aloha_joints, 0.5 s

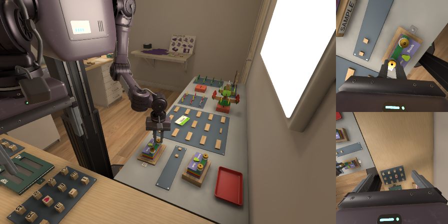R joints -27 128 17 123 -59 20 143, 399 -322 364, 0 0 -100, 0 -100 0, 110. L joints -5 -8 -28 88 71 -80 79, 368 91 62, 0 0 -100, -84 -55 0, 20. Torso joints 939. Base. Camera 715 -398 595, -44 73 -53, 84 54 3
[-0.088, -0.135, -0.481, 1.538, 1.244, -1.401, 1.382, 0.18, -0.465, 2.228, 0.304, 2.140, -1.038, 0.350, 2.492, 1.00, 0.939, 0.000, 0.000, 0.000]

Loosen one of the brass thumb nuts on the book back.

[-0.093, -0.108, -0.498, 1.550, 1.195, -1.421, 1.319, 0.27, -0.465, 2.229, 0.305, 2.140, -1.038, 0.351, 2.493, 1.00, 0.939, 0.000, 0.000, 0.000]
